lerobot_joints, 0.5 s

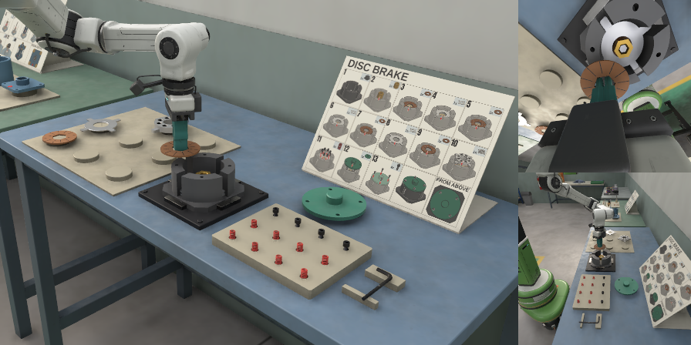R joints -52 60 101 121 -58 -97 -40, 635 -93 109, 0 0 -100, -50 -87 0, 3. Torso joints 566. Base. Camera -156 -1061 641, 66 61 -43, 69 -73 3
{"j1.pos": -51.9, "j2.pos": 59.7, "j3.pos": 101.5, "j4.pos": 120.6, "j5.pos": -58.4, "j6.pos": -96.5, "j7.pos": -40.0, "grip.pos": 3, "t1.pos": 565.6, "forward.pos": 0.0, "left.pos": 0.0, "turn_left.pos": 0.0}

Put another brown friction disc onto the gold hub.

{"j1.pos": -40.9, "j2.pos": 56.1, "j3.pos": 98.0, "j4.pos": 113.5, "j5.pos": -55.8, "j6.pos": -96.7, "j7.pos": -42.9, "grip.pos": 9, "t1.pos": 565.7, "forward.pos": 0.0, "left.pos": 0.0, "turn_left.pos": 0.0}
